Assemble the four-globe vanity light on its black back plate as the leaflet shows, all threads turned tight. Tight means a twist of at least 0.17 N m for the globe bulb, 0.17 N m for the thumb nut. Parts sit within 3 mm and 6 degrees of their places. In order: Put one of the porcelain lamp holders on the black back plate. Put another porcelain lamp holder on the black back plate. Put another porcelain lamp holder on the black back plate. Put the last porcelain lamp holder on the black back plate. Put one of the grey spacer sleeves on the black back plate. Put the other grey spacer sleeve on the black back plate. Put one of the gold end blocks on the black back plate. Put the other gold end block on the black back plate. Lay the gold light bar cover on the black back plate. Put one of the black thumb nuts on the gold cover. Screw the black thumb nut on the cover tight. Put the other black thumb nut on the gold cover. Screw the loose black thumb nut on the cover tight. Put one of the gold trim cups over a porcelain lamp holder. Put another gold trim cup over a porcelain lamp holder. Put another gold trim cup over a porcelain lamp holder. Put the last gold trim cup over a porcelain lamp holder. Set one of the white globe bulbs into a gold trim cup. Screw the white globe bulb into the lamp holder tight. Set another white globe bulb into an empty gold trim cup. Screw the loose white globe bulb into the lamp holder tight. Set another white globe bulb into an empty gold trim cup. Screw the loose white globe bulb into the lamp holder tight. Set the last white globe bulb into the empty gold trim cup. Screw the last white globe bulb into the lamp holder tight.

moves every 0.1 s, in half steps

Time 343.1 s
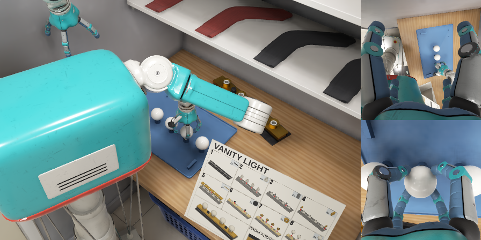C547 R509772488502600497488503599045t500471623i529500623m500530623r471500623e557699439 L423663484499593536503464593126t500573623i573500623m500427623r427500623e366594423

R500452512506514494500
R502454524507520492500
R511468540509528488500
R517482552511532487500
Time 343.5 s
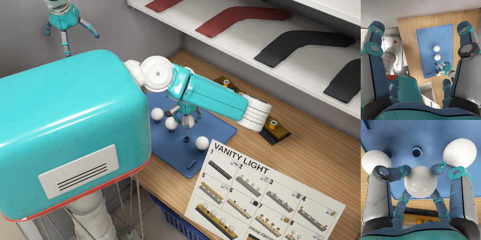C547 R511764495510600502505497600045t500471623i529500623m500530623r471500623e557700442 L422663484499593536503464593126t500573623i573500623m500427623r427500623e366594423

R522490556512534489500
R526494559512534489500
R529496557511534491500
R531494556510534494500
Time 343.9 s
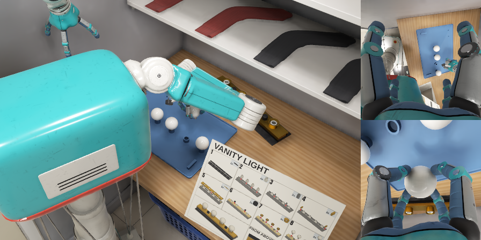C547 R517763508518598507530488594045t500471623i529500623m500530623r471500623e555705448 L422663484499593536503464593126t500573623i573500623m500427623r427500623e366594423

R535494554509534495500
R540496551507534496500
R545494548504536500500
R550494541503536501500
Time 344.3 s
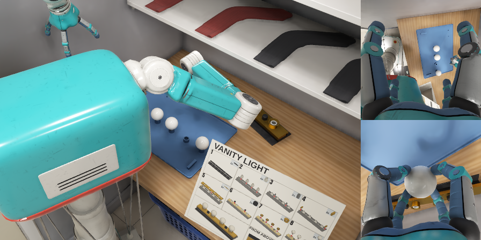C547 R526762519521598505554484582045t500471623i529500623m500530623r471500623e553708453 L422663484499593536503464593126t500573623i573500623m500427623r427500623e366594423

R555494533503534501500
R559494529504532503500
R563494522503534505500
R563494515503534505500
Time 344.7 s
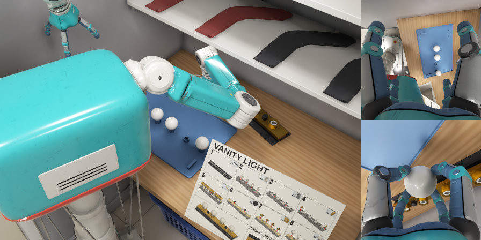C547 R539761525519598502574485565045t500471623i529500623m500530623r471500623e552709455 L422663484499593536503464593126t500573623i573500623m500427623r427500623e366594423

R564494508503534505500
R566494504506534506500
R566494500506534506500
R565494498506532506500
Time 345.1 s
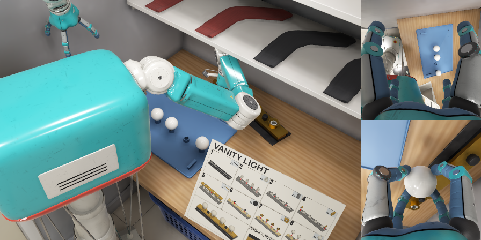C547 R553761527514599501589487544045t500471623i529500623m500530623r471500623e552709453 L422663484499593536503464593126t500573623i573500623m500427623r427500623e366594423

R565494498506532506500
R566494495505534509500
R566494495505534509500
R566494495503534510500
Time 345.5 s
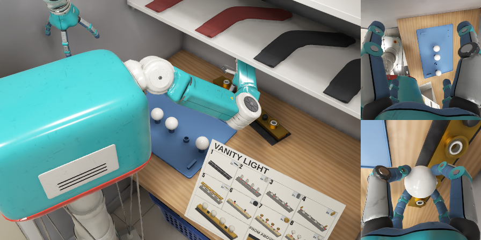C547 R567760526507600501598493519045t500471623i529500623m500530623r471500623e552709453 L422663484499593536503464593126t500573623i573500623m500427623r427500623e366594423

R564494496501532511500
R563496497501532511500
R558498498501530511500
R546502497500524509500
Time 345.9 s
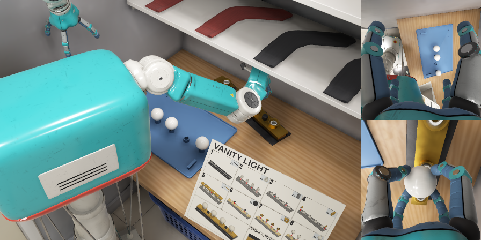C547 R580760526498600501600502496045t500471623i529500623m500530623r471500623e553707457 L423663484499593536503464593126t500573623i573500623m500427623r427500623e366594423

R531504499498516505500
R515504498499508503500
hold
hold
hold
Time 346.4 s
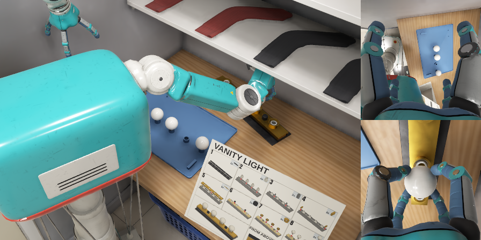C547 R583761526496600501599504490045t500471623i529500623m500530623r471500623e553707460 L422663484499593536503464593126t500573623i573500623m500427623r427500623e366594423

Re490514508
Re476534515
R499500498498500501500e469542522
Re466542526
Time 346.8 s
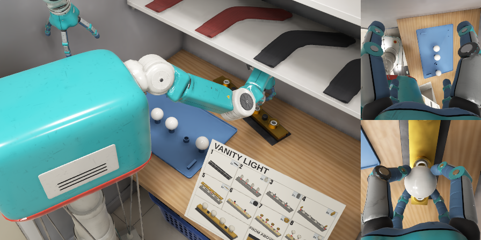C547 R584761526496600501599504490045t500471623i529500623m500530623r471500623e549712463 L422663484499593536503464593126t500573623i573500623m500427623r427500623e366594423

R499500498e465536528
R497500499e463532532
Re466526530
hold
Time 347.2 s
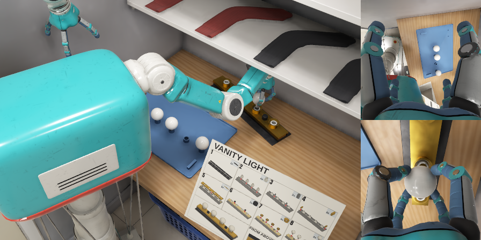C547 R584761526496600501599504490045t500471623i529500623m500530623r471500623e541719469 L422663484499593536503464593126t500573623i573500623m500427623r427500623e366594423

hold
hold
hold
hold
R500500500
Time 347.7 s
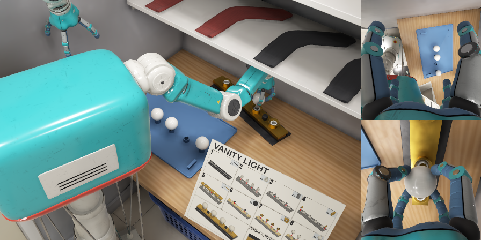C547 R584761526496600501599504490045t500471623i529500623m500530623r471500623e541720469 L422663484499593536503464593126t500573623i573500623m500427623r427500623e366594423

R503504501
R503506501
R501506502
R500506500
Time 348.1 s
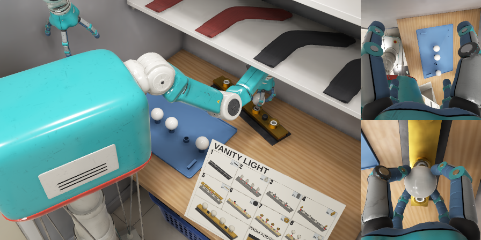C547 R584762526496600501599504490045t500471623i529500623m500530623r471500623e541720470 L423663484499593536503464593126t500573623i573500623m500427623r427500623e366594423

R499508498
R499508498
R500508500
R500510500
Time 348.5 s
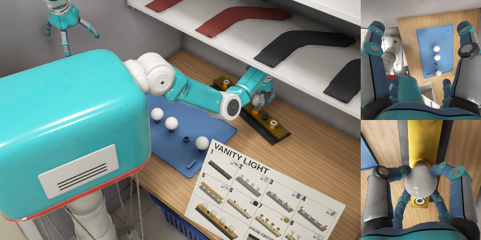C547 R584764526496600501599504490045t500471623i529500623m500529623r471500623e540720470 L422663484499593536503464593126t500573623i573500623m500427623r427500623e366594423

R500508500
R500498500
hold
hold
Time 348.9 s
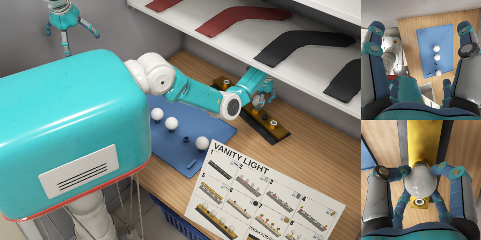C547 R584765526496600500599504490045t500471623i529500623m500530623r471500623e540720470 L423663484499593536503464593126t500573623i573500623m500427623r427500623e366594423

hold
hold
hold
R500498500500526500500
R500498500500552500500
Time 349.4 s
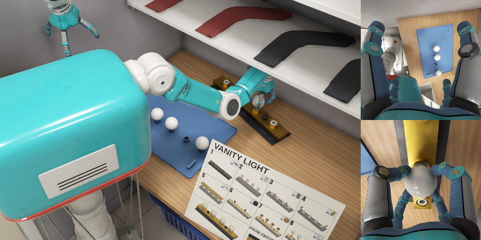C547 R584765526495600501597505477045t500471623i529500623m500530623r471500623e540720471 L423663484499593536503464593126t500573623i573500623m500427623r427500623e366594423

R500498500497576499500
R498498501496592497500
R498500501496600497500
R497500499496602497500
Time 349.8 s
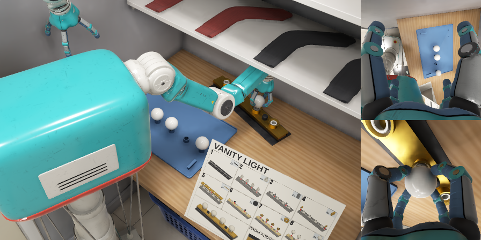C547 R584765527496600502561504420045t500471623i529500623m500530623r471500623e536722475 L423663484499593536503464593126t500573623i573500623m500427623r427500623e366594423

R497500499495602498500
R497500499495600498500
R498500501495602498500
R498500501496602500500
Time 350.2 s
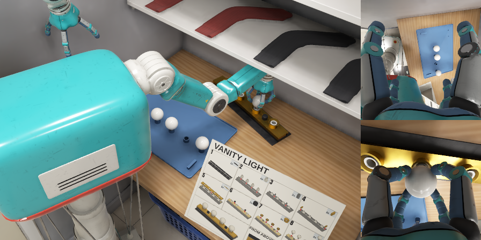C547 R585764527496600502489501401045t500471622i530500623m500530623r471500623e531723481 L422663484499593536503464593126t500573623i573500623m500427623r427500623e366594423

R498500501496602500500
R498500501495596498500
R497500502496560500500
hold
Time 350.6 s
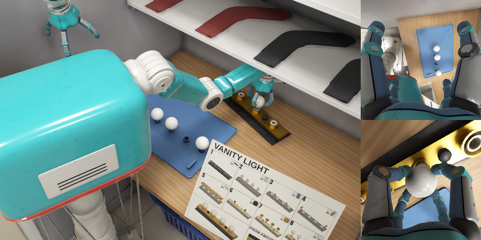C547 R585764527496600502438499422045t500471622i530500623m500529623r471500623e527723487 L422663484499593536503464593126t500573623i573500623m500427623r427500623e366594423

R498500501498502501500
hold
Rt500508498i487500496m501488496r512500496
R497500499498496501500t500503499i495500499m500496499r504500499e497498506
R497498499498492501500t500499500i501500500m500501500r499500500e494496510
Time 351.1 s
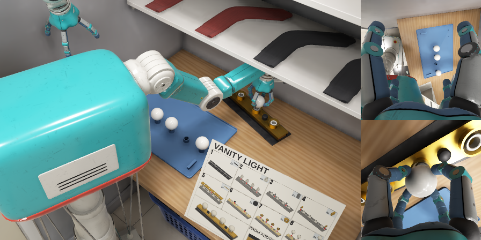C547 R585764527496600501438499421045t500471623i530500623m500529623r471500623e527723487 L423663484499593536503464593126t500573623i573500623m500427623r427500623e366594423

R499500498501474502500t500498500i502500500m500502500r498500500e497498506
R499500498501452502500t500497500i503500500m500503500r497500500
R499500498503424501500m500503500
R502498499503404501500m500502500e523504467
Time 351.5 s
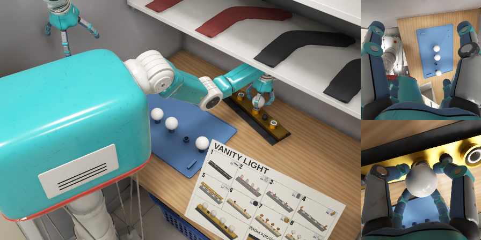C547 R585764526496600501469500405051t500468623i534500623m500532623r468500623e527723486 L422663484499593536503464593126t500573623i573500623m500427623r427500623e366594423

R503498498505394502500
R503496496505394502500
R501496497505394502500m500501500r498500500
R500496500505392502500t500499501
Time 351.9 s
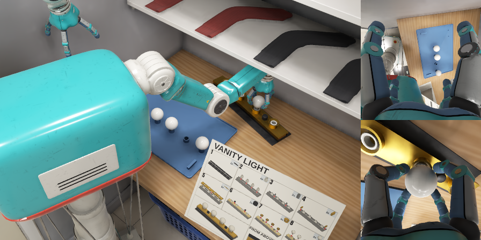C547 R584765526496600501546503411053t500467623i534500623m500533623r467500623e532723479 L422663484499593536503464593126t500573623i573500623m500427623r427500623e366594423

R502498499505394502500
R502498499505394502500
R501498497504394503500t500499500
R499498498503394501500
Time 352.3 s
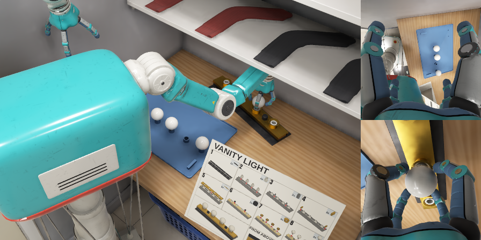C547 R584765526496600501596505473054t500466623i534500623m500534623r466500623e537722473 L422663484499593536503464593126t500573623i573500623m500427623r427500623e366594423

R500496500504394500500
R500496500505394502500
R501496497505392502500
R502498499505394502500
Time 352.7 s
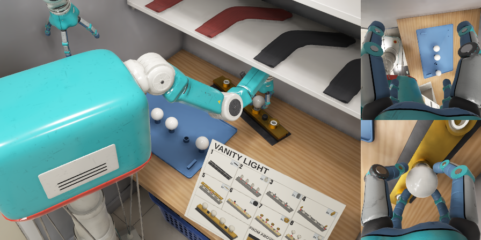C547 R584765526496600501586503551055t500466623i534500623m500534623r466500623e542719468 L422663484499593536503464593126t500573623i573500623m500427623r427500623e366594423

R500498500503394501500
R500498500503394501500
R500496500505392502500
R500496500505394502500
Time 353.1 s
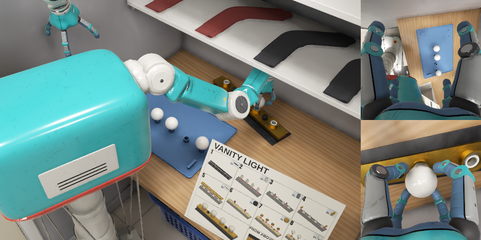C547 R584765526496600501523500597055t500466623i534500623m500534623r466500623e547715464 L422663484499593536503464593126t500573623i573500623m500427623r427500623e366594423

R499498498504394500500
R501498497504392500500
R500498500503392501500
R500496500503394501500
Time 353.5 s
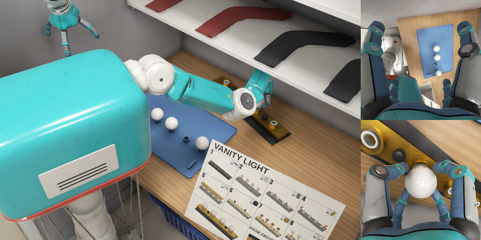C547 R584765526496600501446497584055t500466623i534500623m500534623r466500623e550710461 L422663484499593536503464593126t500573623i573500623m500427623r427500623e366594423

R500496500504394500500
R500498500504392500500
R499498498503392501500
R501498497503402501500
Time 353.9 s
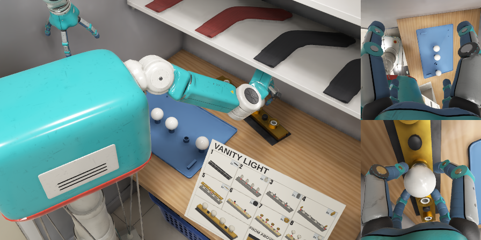C547 R583765526496600501402496519055t500466623i534500623m500534623r466500623e554705460 L422663484499593536503464593126t500573623i573500623m500427623r427500623e366594423

R500498500503440501500
R500498500500478500500
R500498500500496500500
hold
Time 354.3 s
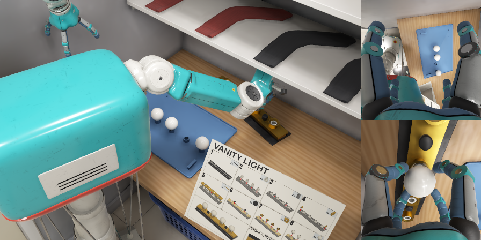C547 R583765526496600501400496491055t500466623i534500623m500534623r466500623e554704459 L422663484499593536503464593126t500573623i573500623m500427623r427500623e366594423

Rt500505500i495500500m500496500r504500500
Ri494500500m500495500r505500500
R501498502500502500500t500505500m500495500r505500500
R501500502500506500500t500501500i494500500m500495500r501500500
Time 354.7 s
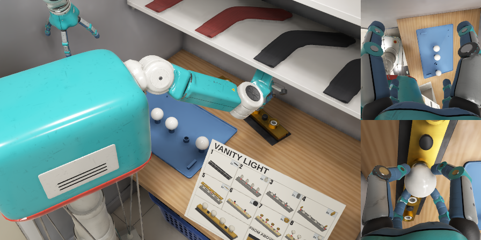C547 R583765526496600501400496493048t500469624i530500624m500531623r468500624e554704459 L422663484499593536503464593126t500573623i573500623m500427623r427500623e366594423

R500500500500510500500t500502499i497500499m500498499r502500499
R502498499500520500500t500507498i491500497m500492498r509500498
R502500499498538501500t500511496i485500494m500486495r516500495
R500500500497566499500t500513496i482500493m500483494r519500494
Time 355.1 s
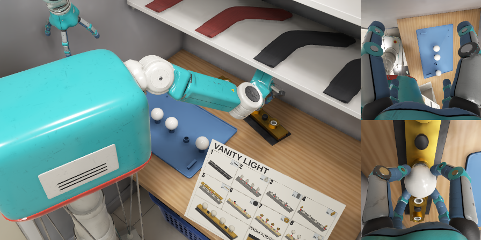C547 R584765526495600501401495515045t500471623i528500623m500529623r470500623e554705460 L423663484499593536503464593126t500573623i573500623m500427623r427500623e366594423

R500500500497592499500m500483494
R500500500497606499500r517500494
R500500500496610500500e483524510
R502500499496608500500
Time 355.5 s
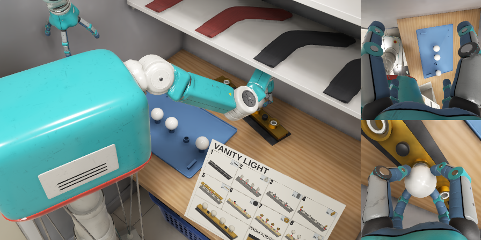C547 R584765526496600501441496580045t500471623i528500623m500529623r470500623e551709461 L422663484499593536503464593126t500573623i573500623m500427623r427500623e366594423

R502500499496608500500
R500500500496608500500
R502500499496608500500
R501500497496608500500
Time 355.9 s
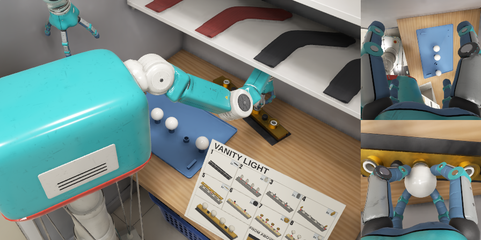C547 R584765526496600502518499598045t500471623i528500623m500529623r470500623e548713463 L422663484499593536503464593126t500573623i573500623m500427623r427500623e366594423

R501500497496608500500
R501500497496608500500
R500500500496606500500
R499500498494608501500
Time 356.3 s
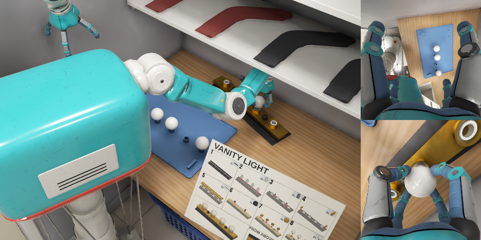C547 R584765526496600502583502555044t500471623i528500623m500529623r470500623e544717466 L422663484499593536503464593126t500573623i573500623m500427623r427500623e366594423

R499500498494608501500
R499500498496608500500
R499502498496606500500
R499502498496608500500
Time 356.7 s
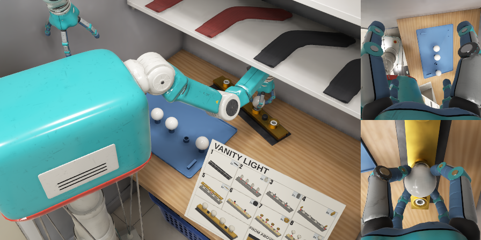C547 R585765526496600502597504477044t500471623i528500623m500529623r470500623e540720470 L422663484499593536503464593126t500573623i573500623m500427623r427500623e366594423

R500502500496610500500
R498500501496606500500
R497500499494606501500
R497502499496606500500
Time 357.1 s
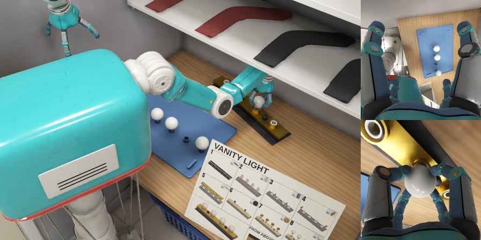C547 R585765526496600501550503413044t500471623i528500623m500529623r471500623e535723476 L423663484499593536503464593126t500573623i573500623m500427623r427500623e366594423

R498502501496608500500
R498500501496606500500
R498502501496608500500
R498502501496608500500
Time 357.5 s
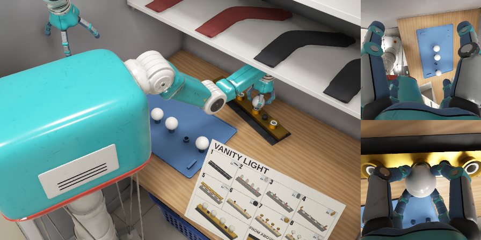C547 R585765526496600502471500404044t500471623i528500623m500529623r471500623e529723483 L422663484499593536503464593126t500573623i573500623m500427623r427500623e366594423

R497500502496598500500e476496539
R497502502496562500500
hold
hold
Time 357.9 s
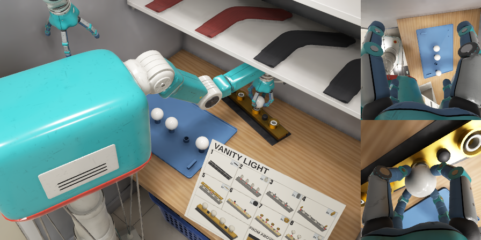C547 R585765526496600501438499422044t500471623i528500623m500529623r471500623e526723488 L422663484499593536503464593126t500573623i573500623m500427623r427500623e366594423

hold
R498498501t500506498i491500497m500492497r508500497e497498506
R498496501501492502500t500499500i499500500m500499500r501500500e494496510
R498498501501472502500t500499500i501500500m500502500r498500500e497498506
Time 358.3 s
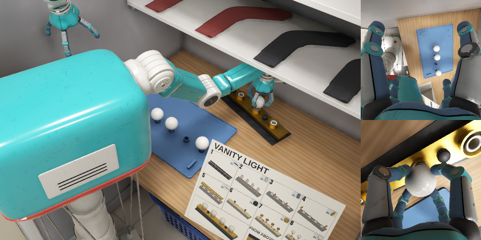C547 R585764526496600501441499419046t500470623i530500623m500529623r470500623e525722489 L423663484499593536503464593126t500573623i573500623m500427623r427500623e366594423

R500500500503450501500t500497500i502500500m500503500r497500500
R499500498504426503500t500497500i503500500m500504500r496500500
R500500500504406503500m500503500
R502498499505398502500t500499500r499500500e524504464
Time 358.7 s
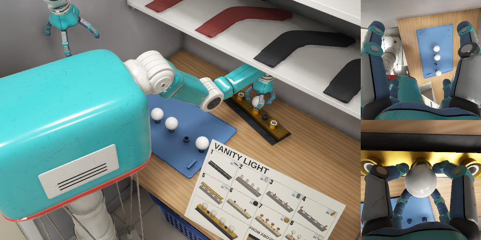C547 R585765526495600501496500400053t500467623i533500623m500533623r467500623e527723486 L423663484499593536503464593126t500573623i573500623m500427623r427500623e366594423

R502496499505398502500
R502496499505398502500i501500500
R502498499505398502500
R502498499505396502500
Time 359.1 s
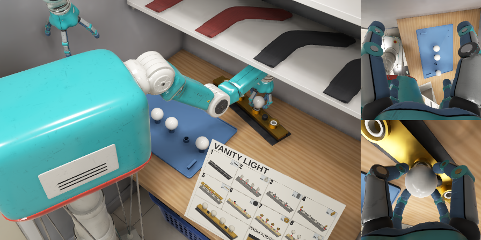C547 R584765526496600501568503426054t500467623i534500623m500533623r467500623e532723479 L422663484499593536503464593126t500573623i573500623m500427623r427500623e366594423

R502496499505396502500r499500500
R502496499505398502500
R499498498505400502500t500499500m500501500
R499498498504398500500
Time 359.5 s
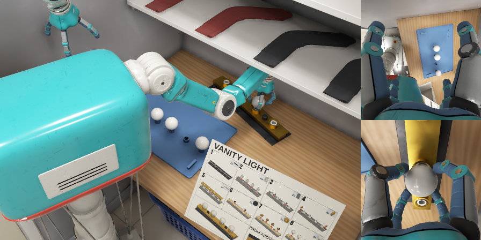C547 R584765526496600501600504495054t500466623i534500623m500534623r466500623e537722473 L422663484499593536503464593126t500573623i573500623m500427623r427500623e366594423

R502498499504396500500
R502498499505398502500
R502496499504398503500
R500498500503398501500
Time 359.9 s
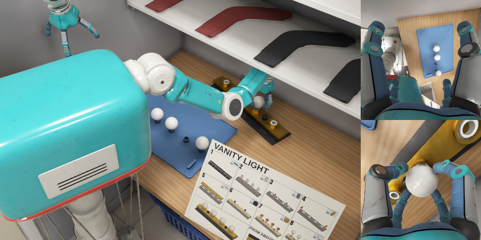C547 R584765526496600501575503566055t500466623i534500623m500534623r466500623e542719468 L423663484499593536503464593126t500573623i573500623m500427623r427500623e366594423

R500498500504396500500
R500498500505396502500
R499496498504398503500
R502496499503398501500
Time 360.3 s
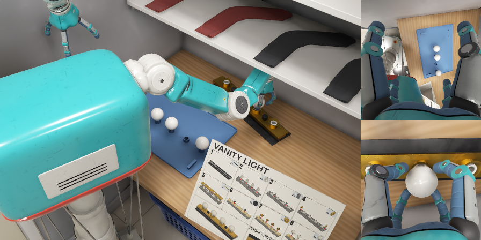C547 R584765526496600501506500600055t500466623i534500623m500534623r466500623e546715464 L423663484499593536503464593126t500573623i573500623m500427623r427500623e366594423

R502498499504398500500
R500498500504398500500
R500498500503398501500
R499498498503396501500
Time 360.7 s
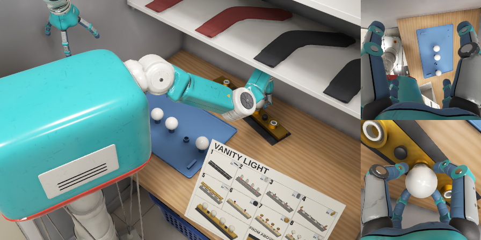C547 R584766526496600501435497576055t500466623i534500623m500534623r466500623e550711462 L422663484499593536503464593126t500573623i573500623m500427623r427500623e366594423

R500498500505396502500
R500498500505398502500
R500496500503398501500
R499498498502398499500
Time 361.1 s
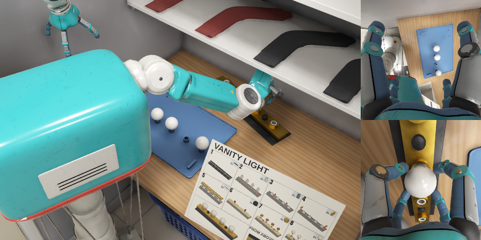C547 R584766526496600501400495508055t500466623i534500623m500534623r466500623e553706460 L423663484499593536503464593126t500573623i573500623m500427623r427500623e366594423

R499498498504404500500
R500498500503440501500
hold
hold
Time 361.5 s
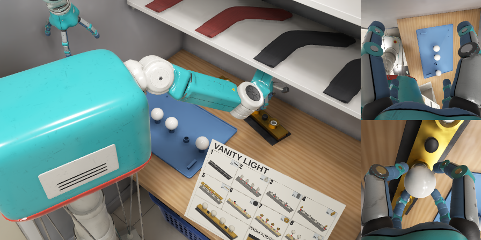C547 R584766526496600501404496472055t500466623i534500623m500534623r466500623e554704460 L423663484499593536503464593126t500573623i573500623m500427623r427500623e366594423

R500498500500500500500
hold
Rt500504500i496500500m500496500r504500500
R500498500t500505500i495500500m500495500r505500500
R498498501500502500500t500505500i495500500
R498498501500506500500t500501500i495500500m500495500r499500500
